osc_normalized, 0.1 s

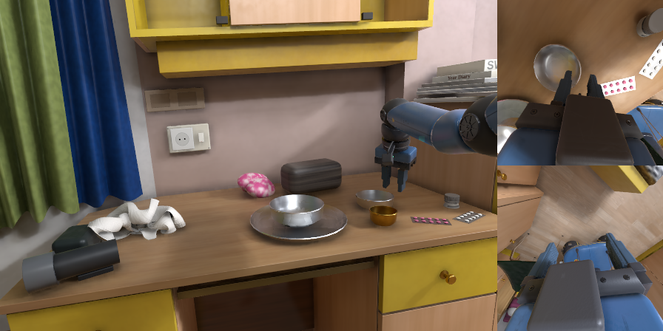R 584 19 758, 0 0 -100, 0 -100 0, 94. L 663 594 806, 29 5 -95, -20 -97 -11, 32. Camera -253 445 1073, 79 58 -21, 58 -81 -7

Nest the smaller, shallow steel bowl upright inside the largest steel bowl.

[0.000, 0.000, 0.000, 0.000, 0.000, 0.000, -1.00, -0.001, 0.020, -0.075, 0.000, 0.000, -0.014, 0.31]
